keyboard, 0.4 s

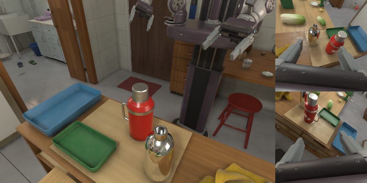R 8 196 913, -23 61 -76, -89 -44 -9, 94. L 270 201 524, -71 53 -47, -57 -4 82, 94. Base. Camera 627, -1 57 82, 100 2 0

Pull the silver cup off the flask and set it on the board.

R> a4 f2 s2 L> a4 f1 s2 B 80 -34 3.6
